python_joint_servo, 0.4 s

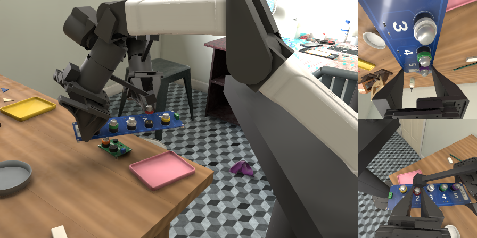R joints 16 37 92 47 42 95, 424 -37 911, -15 73 -66, 98 21 1, 19. L joints 33 61 39 56 111 50, 559 7 874, 52 8 -85, -33 94 -11, 69. Camera 427 623 1212, -10 -89 -45, -99 7 8
right.servo_j([0.271, 0.639, 1.613, 0.814, 0.727, 1.662])
right.gripper.move(0.019)
left.servo_j([0.581, 1.059, 0.676, 0.980, 1.934, 0.868])
left.gripper.move(0.069)

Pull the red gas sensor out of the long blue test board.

right.servo_j([0.243, 0.639, 1.595, 0.866, 0.727, 1.623])
right.gripper.move(0.009)
left.servo_j([0.552, 0.999, 0.848, 0.802, 1.831, 0.609])
left.gripper.move(0.059)
